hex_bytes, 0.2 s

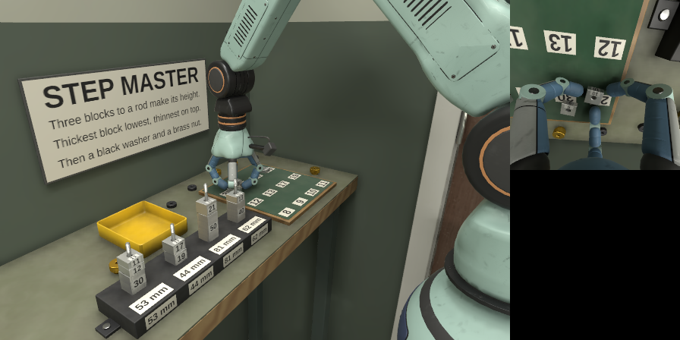R -49 350 723, 0 100 0, -86 0 -51, 38, tips 0 -27 133, 23 13 133, -23 13 132. Base. Camera 354, 0 38 92, 100 1 0

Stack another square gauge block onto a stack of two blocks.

80080383A80180280ECC680081F8007E67F37FF81B7F3801800800800
